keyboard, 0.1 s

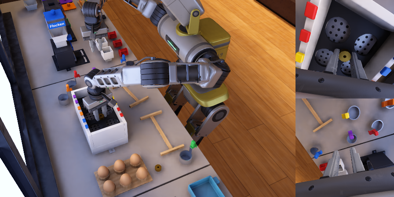R -243 848 1164, -2 100 6, -94 0 -33, 26. L -200 958 840, 0 100 0, -79 0 -61, 26. Base. Camera 1070, 0 71 70, 100 0 0

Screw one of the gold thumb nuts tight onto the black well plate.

L> e11 x26
